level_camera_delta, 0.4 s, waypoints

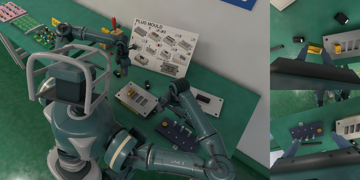R 179 759 446, 0 100 0, -77 0 63, 110. L -49 830 794, 2 100 0, 45 -1 -89, 44. Base. Camera 944, 2 79 61, 100 -2 0

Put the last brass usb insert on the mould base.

R500501500501500500500 L538505438500564501490 B500500500
